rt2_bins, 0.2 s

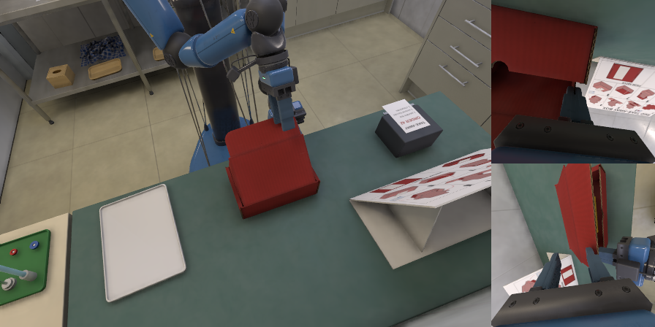R 533 62 1033, 49 -1 -87, -87 1 -49, 49. L 539 109 921, 98 -2 -20, 2 100 1, 2. Base. Camera 931 -118 1514, -55 10 -83, 32 94 -10

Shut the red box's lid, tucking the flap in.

0 127 128 111 128 141 128 109 128 128 128 128 128 128 255 128 128 128
